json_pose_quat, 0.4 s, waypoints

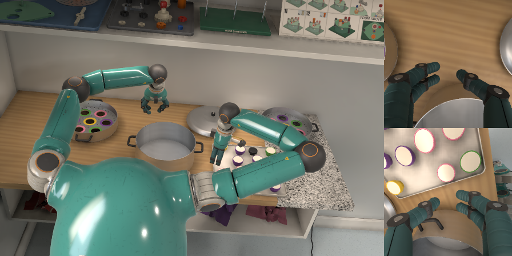R 363 -301 110, 16 3 -99, -94 29 -15, 25, tips 0 -22 145, 12 21 146, -12 21 146. L 606 -41 128, 34 5 -94, 11 -99 -1, 26, tips 0 22 145, 12 -21 146, -12 -21 146. Base. Camera -753 -120 1097, 79 -5 -61, 1 -100 10
{"right": {"position": [0.363, -0.301, 0.110], "rotation": [0.074, -0.594, 0.800, -0.039], "gripper": 0.025, "thumb": [0.000, -0.022, 0.145], "index": [0.012, 0.021, 0.146], "middle": [-0.012, 0.021, 0.146]}, "left": {"position": [0.606, -0.041, 0.128], "rotation": [0.015, -0.983, -0.052, -0.174], "gripper": 0.026, "thumb": [0.000, 0.022, 0.145], "index": [0.012, -0.021, 0.146], "middle": [-0.012, -0.021, 0.146]}, "base": [0.000, 0.000, 0.000]}

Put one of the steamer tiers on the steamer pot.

{"right": {"position": [0.376, -0.300, 0.125], "rotation": [0.085, -0.724, 0.681, -0.066], "gripper": 0.026}, "left": {"position": [0.621, -0.067, 0.126], "rotation": [0.015, -0.974, -0.064, -0.216], "thumb": [0.000, 0.022, 0.146]}}
